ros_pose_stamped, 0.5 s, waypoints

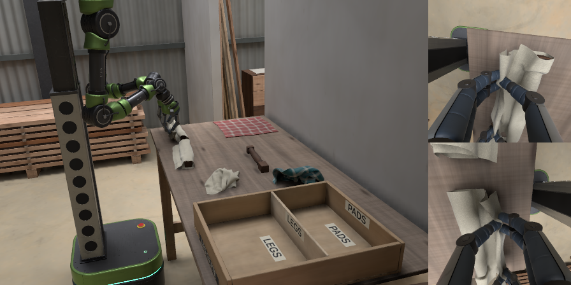R 348 -74 55, -10 0 -99, -99 -1 10, 0, tips 0 -6 147, 12 6 148, -12 6 147. L 347 80 54, -10 0 -99, 99 1 -10, 0, tips 0 7 146, 12 -5 147, -12 -6 147. Base. Camera 104 -1969 685, 23 91 -35, 97 -26 -4
right_pose: {position: {x: 0.3475, y: -0.0745, z: 0.0551}, orientation: {x: 0.711, y: -0.701, z: -0.035, w: 0.037}}
right_gripper: {position: 0.0000}
right_thumb: {thumb_x: 0.0000, thumb_y: -0.0060, thumb_z: 0.1467}
right_index: {index_x: 0.0115, index_y: 0.0061, index_z: 0.1476}
right_middle: {middle_x: -0.0115, middle_y: 0.0062, middle_z: 0.1474}
left_pose: {position: {x: 0.3468, y: 0.0804, z: 0.0545}, orientation: {x: -0.701, y: -0.711, z: 0.037, w: 0.036}}
left_gripper: {position: 0.0000}
left_thumb: {thumb_x: 0.0000, thumb_y: 0.0070, thumb_z: 0.1461}
left_index: {index_x: 0.0115, index_y: -0.0047, index_z: 0.1473}
left_middle: {middle_x: -0.0115, middle_y: -0.0056, middle_z: 0.1474}
base: {forward: 0.0000, left: 0.0000, turn_left: 0.000}

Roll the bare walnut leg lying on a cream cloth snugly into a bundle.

right_pose: {position: {x: 0.3697, y: -0.0742, z: 0.0720}, orientation: {x: 0.706, y: -0.702, z: -0.062, w: 0.063}}
right_gripper: {position: 0.0004}
right_thumb: {thumb_x: 0.0000, thumb_y: 0.0034, thumb_z: 0.1428}
right_index: {index_x: 0.0115, index_y: 0.0000, index_z: 0.1452}
right_middle: {middle_x: -0.0115, middle_y: -0.0004, middle_z: 0.1445}
left_pose: {position: {x: 0.3696, y: 0.0807, z: 0.0720}, orientation: {x: -0.704, y: -0.705, z: 0.063, w: 0.062}}
left_thumb: {thumb_x: 0.0000, thumb_y: -0.0021, thumb_z: 0.1423}
left_index: {index_x: 0.0115, index_y: 0.0018, index_z: 0.1446}
left_middle: {middle_x: -0.0115, middle_y: 0.0010, middle_z: 0.1447}
base: {forward: 0.0002, left: 0.0000, turn_left: 0.000}
